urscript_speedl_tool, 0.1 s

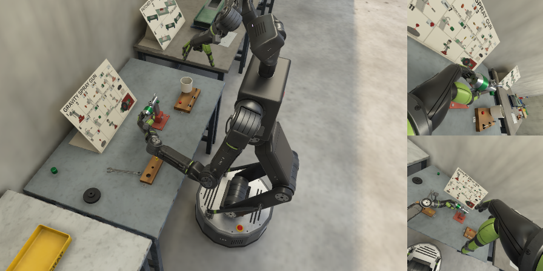R 23 744 1009, 0 100 0, -95 0 31, 96, tips 15 -12 123, 24 105 124, 6 106 125, -10 40 68, -21 39 61. L -201 1118 1056, 31 2 95, 92 -27 -30, 25, tips 15 -39 123, 22 -87 125, 5 -70 124, -10 -42 56, -22 -42 51. Base. Camera 2042, 4 77 64, 100 -6 0

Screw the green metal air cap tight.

speedl(in_tool([-0.001, 0.029, 0.013, 0.02, 0.09, -0.09]), a=5) # right
rq_move(0) # right
set_thumb([0.000, 0.000, 0.000]) # right
set_index([0.000, 0.000, 0.000]) # right
set_middle([0.000, 0.000, 0.000]) # right
set_ring([0.000, 0.000, 0.000]) # right
set_little([0.000, 0.000, 0.000]) # right
speedl(in_tool([0.000, 0.000, 0.000, 0.00, 0.00, 0.00]), a=5) # left
rq_move(227) # left
set_thumb([0.000, 0.000, 0.000]) # left
set_index([0.000, 0.000, 0.000]) # left
set_middle([0.000, 0.000, 0.000]) # left
set_ring([0.000, 0.000, 0.000]) # left
set_little([0.000, 0.000, 0.000]) # left
set_base([0.000, 0.000, 0.00])
